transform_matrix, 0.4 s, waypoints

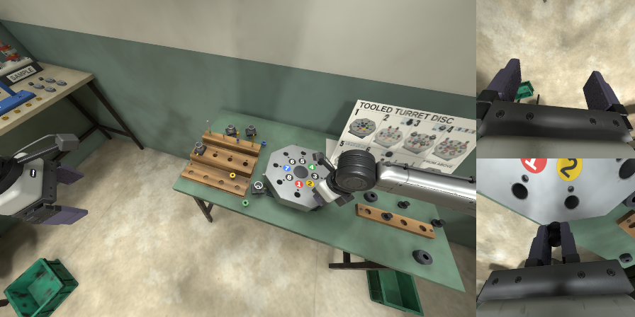R 417 -271 134, 0 0 -100, 43 -90 0, 17. L 361 358 296, 11 -17 -98, -84 -54 0, 94. Base. Head 0 55. Camera 232 0 625, 57 0 -82, 0 -100 0
right matrix: 0.903 0.430 0.000 0.417 0.430 -0.903 -0.002 -0.271 -0.001 0.001 -1.000 0.134; gripper: 0.017
left matrix: 0.529 -0.842 0.110 0.361 -0.823 -0.540 -0.174 0.358 0.206 0.002 -0.979 0.296; gripper: 0.094
base: 0.000 0.000 0.000
head: -0.002 0.968

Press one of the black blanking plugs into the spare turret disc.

right matrix: 0.903 0.431 0.003 0.475 0.431 -0.903 0.002 -0.186 0.003 0.000 -1.000 0.145; gripper: 0.000
left matrix: 0.529 -0.841 0.110 0.361 -0.823 -0.540 -0.175 0.358 0.207 0.002 -0.978 0.297
head: -0.004 0.969
